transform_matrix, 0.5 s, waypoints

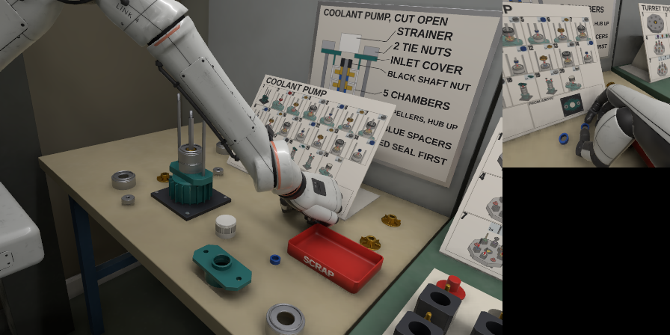R 709 -302 3, 36 46 -81, 78 -62 0, 3, tips 25 47 155, 26 82 157, 9 61 97, -14 57 87, -30 56 78. Base. Camera 46 -711 457, 68 61 -41, 69 -72 7
matrix: 0.503 0.784 0.364 0.709 0.637 -0.621 0.457 -0.302 0.584 0.002 -0.811 0.003; gripper: 0.003; thumb: 0.025 0.047 0.155; index: 0.026 0.082 0.157; middle: 0.009 0.061 0.097; ring: -0.014 0.057 0.087; little: -0.030 0.056 0.078
base: 0.000 0.000 0.000

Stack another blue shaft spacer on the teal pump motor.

matrix: 0.503 0.784 0.364 0.709 0.637 -0.621 0.457 -0.302 0.584 0.002 -0.811 0.025; gripper: 0.000; thumb: 0.025 0.051 0.153; index: 0.026 0.079 0.155; middle: 0.009 0.062 0.094; ring: -0.015 0.059 0.084; little: -0.030 0.057 0.075
